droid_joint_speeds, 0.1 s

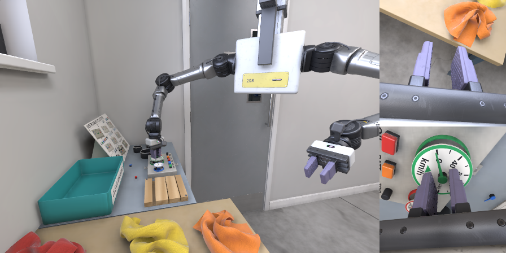R joints 38 76 -84 96 69 -48 130, 339 -507 919, 0 0 -100, 98 -21 0, 20. L joints 58 59 -101 118 -16 -35 89, 481 205 1055, 75 -43 -50, -50 -87 0, 29. Torso joints 554. Base. Camera 1034 122 1292, -84 -49 -22, -50 87 -1

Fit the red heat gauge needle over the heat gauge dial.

[0.09, 0.09, 0.05, 0.12, 0.07, -0.14, -0.29, 0.79, 0.00, 0.00, 0.00, 0.00, 0.00, 0.00, 0.00, 0.69, 0.000, 0.000, 0.000, 0.00]
